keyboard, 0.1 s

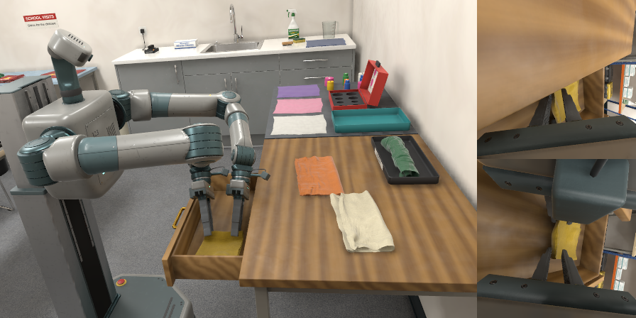R -166 761 1083, 9 76 -64, -11 -63 -77, 26. L -77 760 1069, -17 77 -61, -11 -63 -77, 27. Base. Camera 1497, -4 42 91, 100 9 0

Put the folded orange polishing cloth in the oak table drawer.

R> d1 r1 w7 z2 L> d1 r1 w7 z2
